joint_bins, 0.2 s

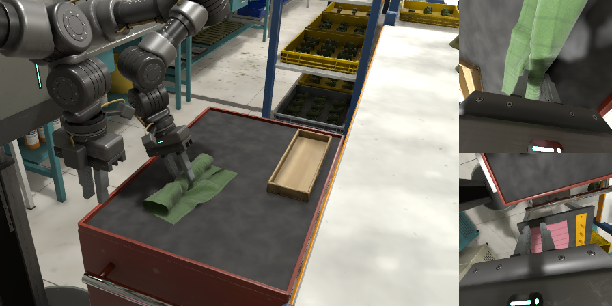R joints 124 17 -111 116 -67 24 96, 451 -117 143, 1 0 -100, 100 4 1, 20. L joints 110 16 -122 134 -70 -26 117, 467 163 23, 43 2 -90, -90 -4 -43, 28. Torso joints 771. Base. Camera 905 -576 596, -34 79 -51, 90 42 5

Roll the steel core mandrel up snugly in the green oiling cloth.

128 129 128 129 128 128 128 46 128 133 132 121 133 142 115 0 128 128 128 128
